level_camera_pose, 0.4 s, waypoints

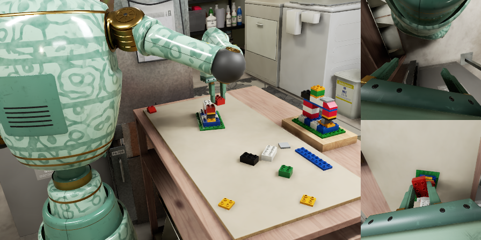R 104 439 1144, 1 100 -1, -92 1 -39, 30. L -420 659 1181, 0 100 0, -100 0 7, 110. Base. Camera 1321, -3 41 91, 100 8 0
R526610536501600499408501461030 L395665545500600500400500507110 B500500500

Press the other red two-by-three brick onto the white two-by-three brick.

R519610557500600500401500485020
